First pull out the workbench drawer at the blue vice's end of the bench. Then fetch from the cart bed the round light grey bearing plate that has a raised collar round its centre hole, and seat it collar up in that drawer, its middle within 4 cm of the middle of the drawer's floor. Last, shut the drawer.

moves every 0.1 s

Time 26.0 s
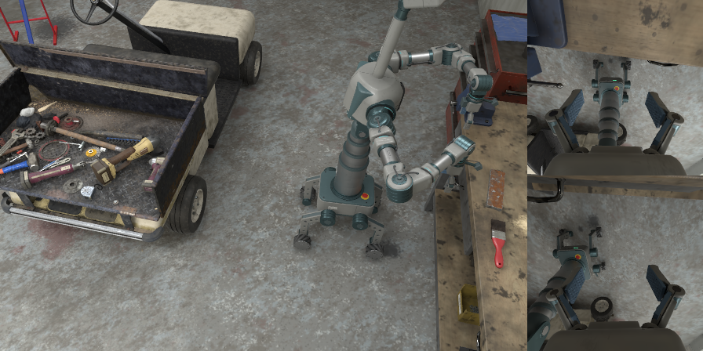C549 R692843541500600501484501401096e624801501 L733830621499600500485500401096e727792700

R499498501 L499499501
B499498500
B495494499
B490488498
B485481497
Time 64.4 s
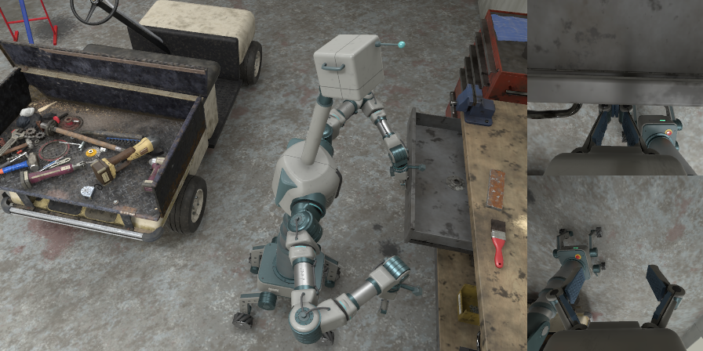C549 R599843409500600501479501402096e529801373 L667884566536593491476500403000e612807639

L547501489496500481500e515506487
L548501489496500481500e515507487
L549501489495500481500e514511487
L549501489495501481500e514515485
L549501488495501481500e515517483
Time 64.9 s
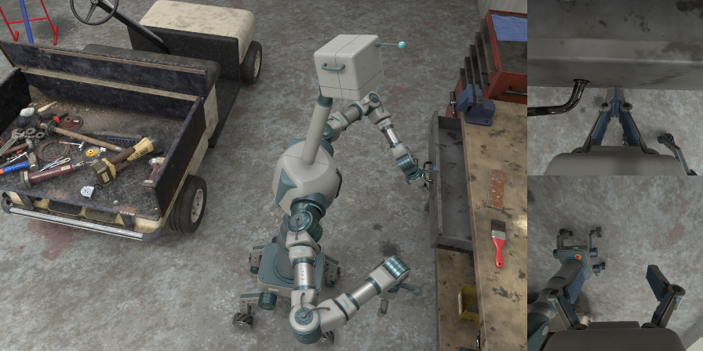C549 R599843409500600501479501402096e529801373 L694886560565574483475500403000e620812633

L548501488495500481500e515520481
L548501489495500481500e514524480
L549500489496500481500e513527478
L548500489496500482500e512530475
L545500489496500483500e511529473
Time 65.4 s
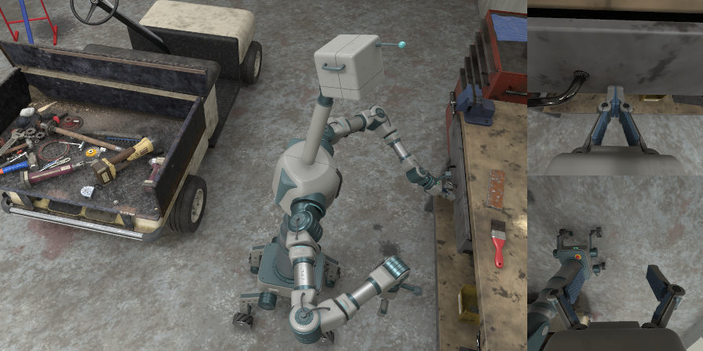C549 R599843409500600501479501402096e529801373 L721887553585548478475500403000e627824621

L537500491497500489500
L529499494498500495500
L524497496499499497500
L519498497
L515498497
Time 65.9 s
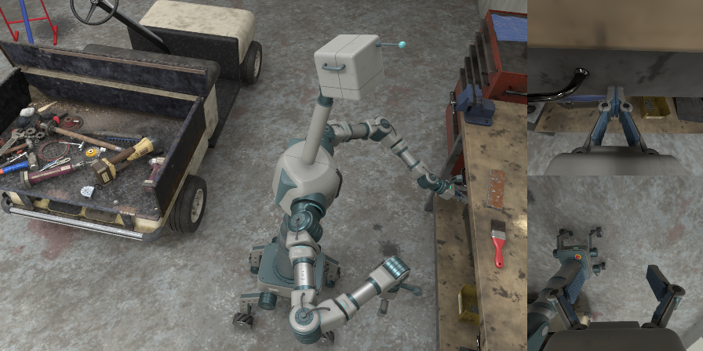C549 R599843409500600501479501402096e529801373 L734888550589540478475500403000e631831610

L512498498500500500500
L506498499
L501500501
hold
hold
hold
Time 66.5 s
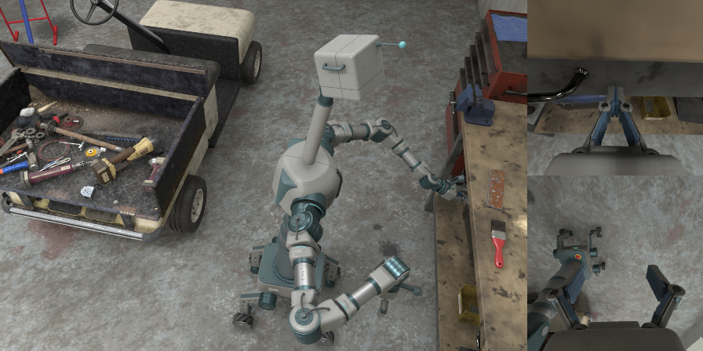C549 R599843409500600501479501402096e529801373 L736888549589540478475500403000e632831609

L499498501
L496498501
L486498504
L474498507500500500540
L464499510500500500540
L457499511499500500540e482499528
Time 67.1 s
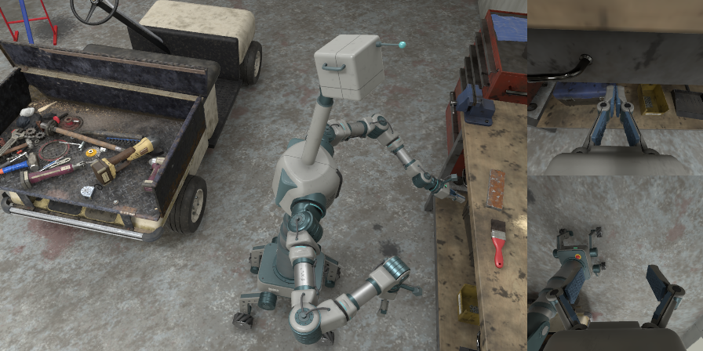C549 R599843409500600501479501402096e529801373 L726888551589540478476500403008e628831617

L455499512499500499540e481498527
L459498511500500499540
L468499508500500500540
L478499505500500500536
L490499503
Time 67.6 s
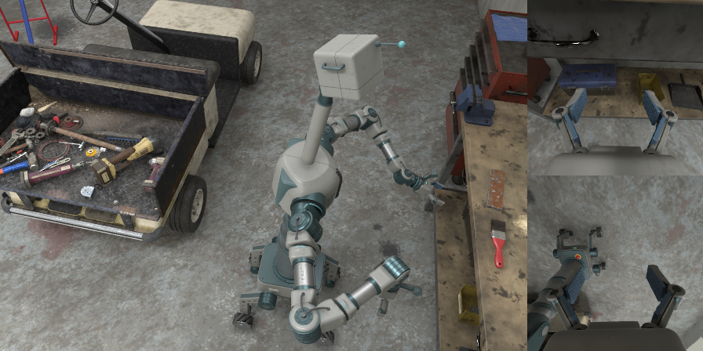C549 R599843409500600501479501402096e529801373 L707888556589540478476500403094e619830628

hold
hold
hold
hold
hold
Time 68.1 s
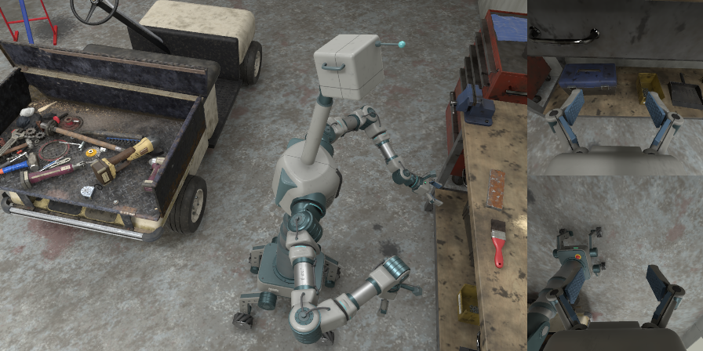C549 R599843409500600501479501402096e529801373 L707888556589540478476500403096e618830629

L500498501
hold
hold
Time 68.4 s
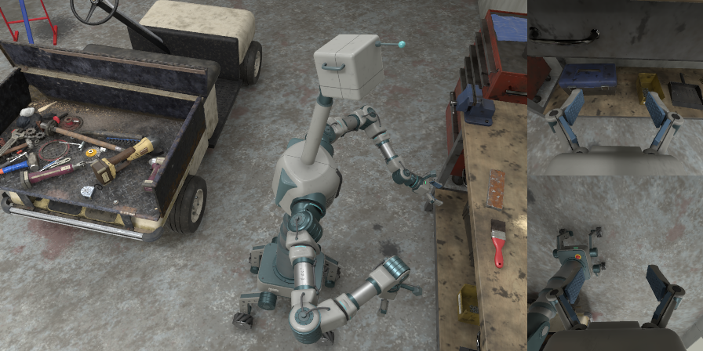C549 R599843409500600501479501402096e529801373 L707888557589540478476500403096e618830629

L499498501
done
